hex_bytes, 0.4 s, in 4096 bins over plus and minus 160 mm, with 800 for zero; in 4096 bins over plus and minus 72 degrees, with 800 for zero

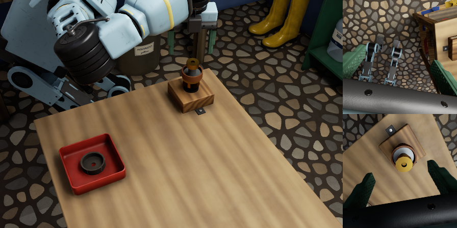R 62 607 825, 0 100 0, 100 0 6, 90. L 95 519 1097, 0 100 0, -4 0 -100, 110. Camera 782, 1 72 70, 100 -2 0

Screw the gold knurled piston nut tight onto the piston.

8F059F59E8008008002E77FF800800800800800000
